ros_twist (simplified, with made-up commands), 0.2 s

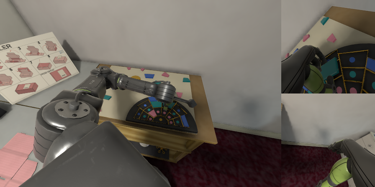R 520 -206 256, 0 0 -100, 100 0 0, 96, tips 15 -12 123, 21 106 124, 4 106 125, -13 107 122, -28 104 102. L 431 193 44, 0 0 -100, -95 -32 0, 20, tips 17 -22 107, 17 -70 107, 6 -44 63, -10 -42 56, -22 -42 51. Base. Head 44 49. Camera 78 55 537, 47 46 -75, 70 -72 0

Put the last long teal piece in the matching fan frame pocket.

right_twist: {linear: {x: 0.000, y: 0.000, z: 0.000}, angular: {x: 0.00, y: 0.00, z: 0.00}}
right_gripper: {position: 0.096}
right_thumb: {thumb_x: 0.000, thumb_y: 0.000, thumb_z: 0.000}
right_index: {index_x: 0.000, index_y: 0.000, index_z: 0.000}
right_middle: {middle_x: 0.000, middle_y: 0.000, middle_z: 0.000}
right_ring: {ring_x: 0.000, ring_y: 0.000, ring_z: 0.000}
right_little: {little_x: 0.000, little_y: 0.000, little_z: 0.000}
left_twist: {linear: {x: -0.007, y: 0.005, z: -0.022}, angular: {x: 0.03, y: 0.04, z: 0.04}}
left_gripper: {position: 0.005}
left_thumb: {thumb_x: 0.000, thumb_y: 0.000, thumb_z: 0.000}
left_index: {index_x: 0.000, index_y: 0.000, index_z: 0.000}
left_middle: {middle_x: 0.000, middle_y: 0.000, middle_z: 0.000}
left_ring: {ring_x: 0.000, ring_y: 0.000, ring_z: 0.000}
left_little: {little_x: 0.000, little_y: 0.000, little_z: 0.000}
cmd_vel: {linear: {x: 0.000, y: 0.000}, angular: {z: 0.00}}
head: {pan: 0.00, tilt: 0.00}
